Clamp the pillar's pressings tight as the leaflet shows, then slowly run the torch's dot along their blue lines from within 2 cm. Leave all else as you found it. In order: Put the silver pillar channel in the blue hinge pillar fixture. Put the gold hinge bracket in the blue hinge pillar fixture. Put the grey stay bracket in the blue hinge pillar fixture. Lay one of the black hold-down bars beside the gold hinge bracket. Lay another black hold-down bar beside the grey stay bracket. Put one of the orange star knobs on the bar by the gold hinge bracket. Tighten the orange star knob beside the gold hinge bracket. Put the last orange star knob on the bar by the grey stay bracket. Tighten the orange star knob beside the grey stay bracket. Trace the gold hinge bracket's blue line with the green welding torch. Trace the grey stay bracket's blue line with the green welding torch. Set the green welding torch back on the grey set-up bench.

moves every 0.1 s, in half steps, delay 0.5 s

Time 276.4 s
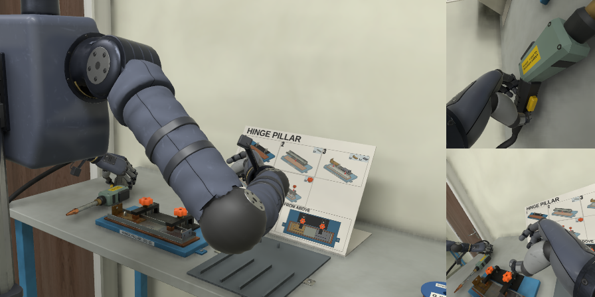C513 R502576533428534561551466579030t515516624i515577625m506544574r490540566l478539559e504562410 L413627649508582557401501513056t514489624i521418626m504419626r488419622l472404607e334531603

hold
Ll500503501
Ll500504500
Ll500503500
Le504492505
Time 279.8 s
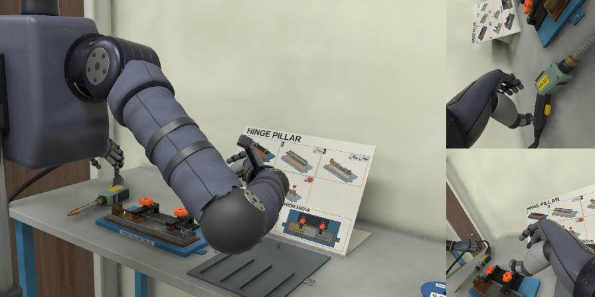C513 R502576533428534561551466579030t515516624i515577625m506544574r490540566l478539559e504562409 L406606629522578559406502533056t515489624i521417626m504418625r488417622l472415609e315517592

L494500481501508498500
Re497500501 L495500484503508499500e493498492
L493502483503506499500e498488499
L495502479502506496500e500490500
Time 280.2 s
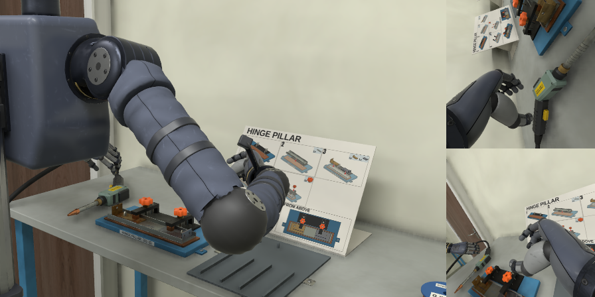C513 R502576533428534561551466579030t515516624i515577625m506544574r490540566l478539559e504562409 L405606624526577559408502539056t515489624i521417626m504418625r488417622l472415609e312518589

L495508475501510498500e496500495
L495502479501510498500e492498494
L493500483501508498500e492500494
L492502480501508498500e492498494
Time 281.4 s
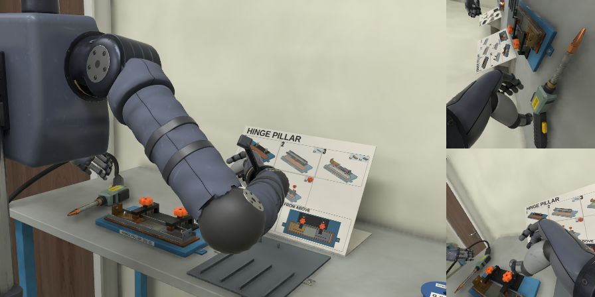C513 R502576533428534561551466579030t515516624i515577625m506544574r490540566l478539559e503562410 L402607610538574556416502554056t515489624i521417626m504418625r488417622l472415609e307515584

L500514500
hold
hold
L498502499
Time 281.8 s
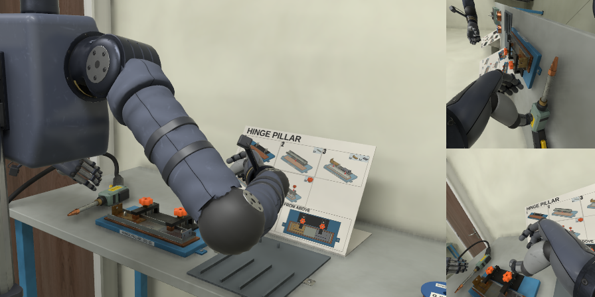C513 R502576533428534561551466579030t515516624i515577625m506544574r490540566l478539559e503562410 L398613598547570553425501566056t515489624i521417626m504418625r488417622l472415609e309517585

L500518500499500502500
L502534501
L499542502
L495542502
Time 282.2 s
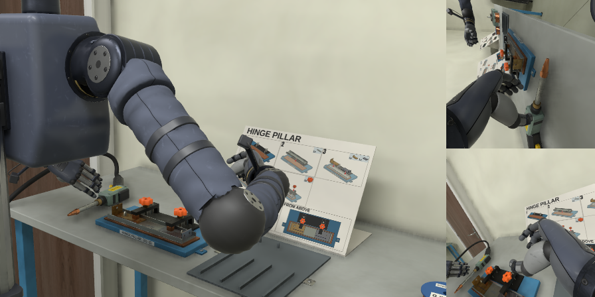C513 R502576533428534561551466579030t515516624i515577625m506544574r490540566l478539559e503562410 L398615598548570553425500566056t515489624i521417626m504418625r488417622l472415609e310518586

L487528504
L477510511
L471502512
L472500515
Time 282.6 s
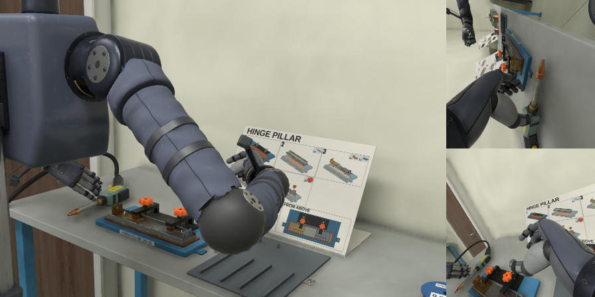C513 R502576533428534561551466579030t515516624i515577625m506544574r490540566l478539559e503562410 L398620598547571553425500566056t515489624i521417626m504418625r488417622l472415609e313521589

L469500516i499503499
L472500515
L481496511i499504499
L489488508i500504500
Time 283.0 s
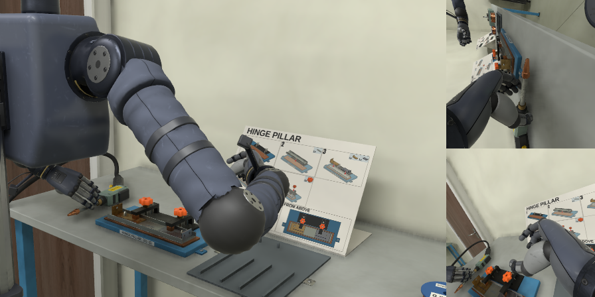C513 R502576533428534561551466579030t515516624i515577625m506544574r490540566l478539559e503562410 L395625600547571553425500566057t515489624i521416626m504418625r488417622l472415609e313522590

L498468504
L503448499
L504434497i500501500
L504430497i500499500
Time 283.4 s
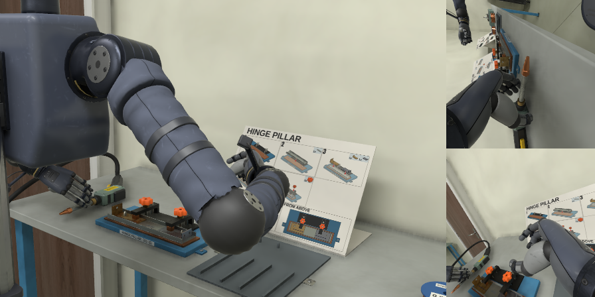C513 R502576533428534561551466579030t515516624i515577625m506544574r490540566l478539559e503562410 L389625602547571553425500566057t515489624i521416625m504418625r488417622l472415609e311520588

L501430498
L501432498
L503444499i500499500
L502458501
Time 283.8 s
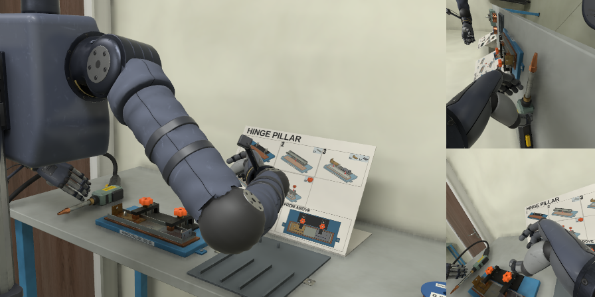C513 R502576534428534561551466579030t515516624i515577625m506544574r490540566l478539559e503562410 L388617603547571553425500566055t515489624i521419625m504418625r488417622l472415609e306514582

L502478501500500500500
L500494500
hold
hold
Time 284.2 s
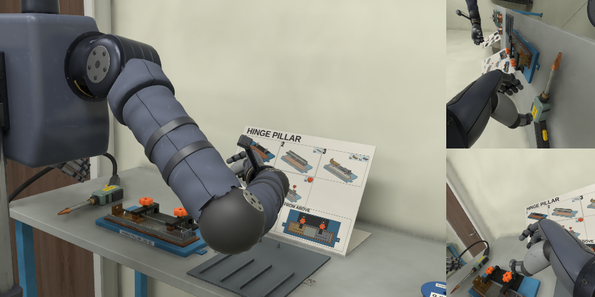C513 R502576533428534561551466579030t515516624i515577625m506544574r490540566l478539559e503562410 L389602602547571553425500566055t515489624i521419625m504418625r488417622l472415609e302505575

hold
hold
hold
hold
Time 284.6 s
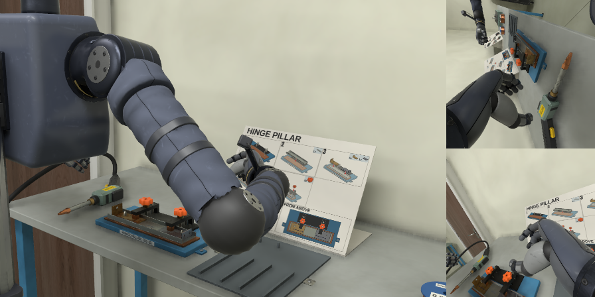C513 R502576533428534561551466579030t515516624i515577625m506544574r490540566l478539559e503562410 L389598603547571553425500566056t515489624i521418625m504418625r488417622l472415609e301503574

hold
hold
hold
hold
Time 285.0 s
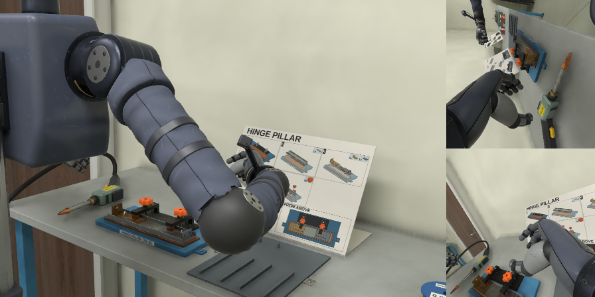C513 R502576533428534561551466579030t515516624i515577625m506544574r490540566l478539559e503562410 L389598603547571553425500566056t515489624i521418625m504418625r488417622l472415609e301503574

hold
hold
hold
hold
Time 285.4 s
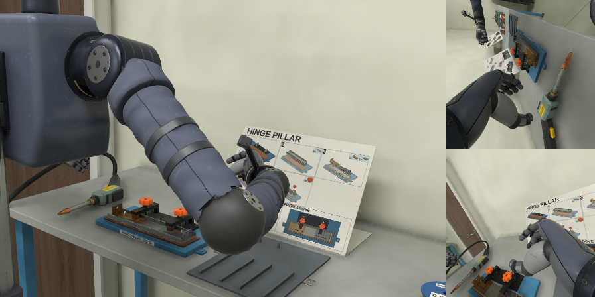C513 R502576533428534561551466579030t515516624i515577625m506544574r490540566l478539559e503562410 L389598603547571553425500566056t515489624i521418625m504418625r488417622l472415609e301503574

done
